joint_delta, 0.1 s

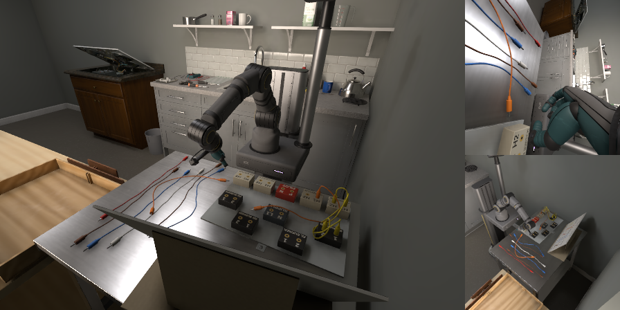R joints -5 35 -13 82 -2 108 116, 394 -31 186, -33 44 -83, -73 -68 -7, 11, tips 15 22 90, 14 56 92, 5 36 62. Torso joints 547. Base. Camera 1021 322 621, -78 -40 -49, -47 88 1

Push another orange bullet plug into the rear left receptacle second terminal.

R500541490498528490561500t500500500i500500500m500500500
